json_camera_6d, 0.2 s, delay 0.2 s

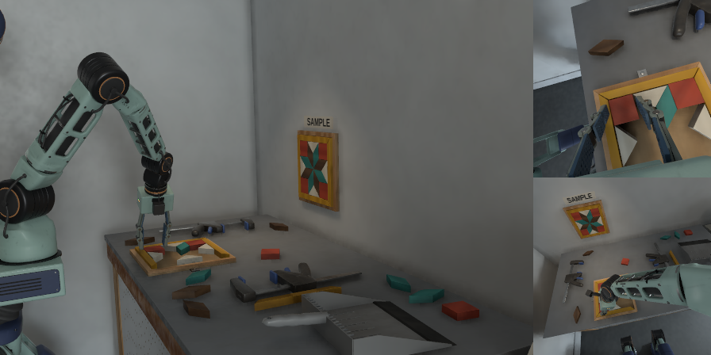R -346 192 1698, -14 86 50, 91 -8 41, 60. Base. Camera 472, -3 -99 -14
{"arm": {"position": [-0.346, 0.192, 1.698], "rotation": [-0.390, -0.511, 0.766, 0.910, -0.084, 0.407], "gripper": 0.060}, "base": [0.000, 0.000, 0.000]}

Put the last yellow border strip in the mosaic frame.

{"arm": {"position": [-0.345, 0.182, 1.694], "rotation": [-0.383, -0.512, 0.769, 0.913, -0.083, 0.399], "gripper": 0.060}, "base": [0.000, 0.000, 0.000]}
